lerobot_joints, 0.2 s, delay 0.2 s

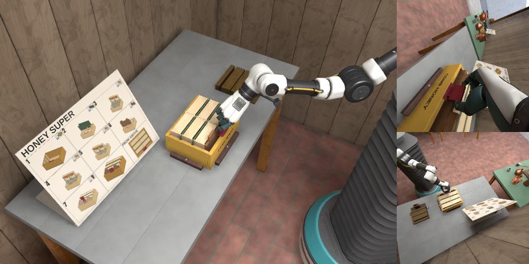R joints 44 -3 60 13 -60 -65, 695 -180 135, 39 -30 -87, 59 81 -2, 26, tips 15 18 124, 14 73 125, 6 45 62, -10 43 56, -22 42 50. Torso joints 402. Base. Camera 898 726 1163, -8 -65 -76, -99 12 0
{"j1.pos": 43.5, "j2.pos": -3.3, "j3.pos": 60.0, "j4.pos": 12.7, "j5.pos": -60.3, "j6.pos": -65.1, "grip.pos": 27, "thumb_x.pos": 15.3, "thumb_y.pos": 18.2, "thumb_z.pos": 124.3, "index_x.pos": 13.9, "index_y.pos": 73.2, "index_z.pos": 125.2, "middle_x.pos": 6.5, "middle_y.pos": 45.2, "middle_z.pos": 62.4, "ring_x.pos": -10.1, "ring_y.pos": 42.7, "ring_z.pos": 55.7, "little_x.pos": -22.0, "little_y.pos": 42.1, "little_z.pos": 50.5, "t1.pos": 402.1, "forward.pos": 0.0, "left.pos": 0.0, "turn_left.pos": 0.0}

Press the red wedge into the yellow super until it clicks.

{"j1.pos": 44.1, "j2.pos": -2.9, "j3.pos": 55.5, "j4.pos": 13.6, "j5.pos": -56.6, "j6.pos": -66.3, "grip.pos": 12, "thumb_x.pos": 17.1, "thumb_y.pos": 49.4, "thumb_z.pos": 115.2, "index_x.pos": 19.0, "index_y.pos": 42.8, "index_z.pos": 115.1, "middle_x.pos": 6.5, "middle_y.pos": 44.8, "middle_z.pos": 62.8, "ring_x.pos": -10.2, "ring_y.pos": 42.8, "ring_z.pos": 55.7, "little_x.pos": -21.6, "little_y.pos": 42.1, "little_z.pos": 50.4, "t1.pos": 402.0, "forward.pos": 0.1, "left.pos": 0.1, "turn_left.pos": 0.0}
